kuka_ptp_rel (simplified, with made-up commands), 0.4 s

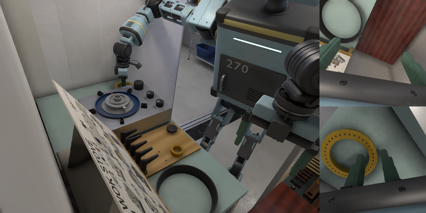R joints 60 100 -75 109 86 -56 55, 284 -564 842, 0 0 -100, 68 73 0, 28. L joints 124 36 -92 91 102 -96 55, 520 192 1098, 0 0 -100, 0 100 0, 110. Torso joints 461. Base. Camera 912 192 1426, -64 -50 -59, -66 75 8

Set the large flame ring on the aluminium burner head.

R: PTP_REL {A1 -1.37, A2 -2.05, A3 -1.20, A4 -1.81, A5 -1.40, A6 2.32, A7 0.53}
L: PTP_REL {A1 0.00, A2 0.05, A3 0.00, A4 0.05, A5 0.00, A6 0.01, A7 0.01}
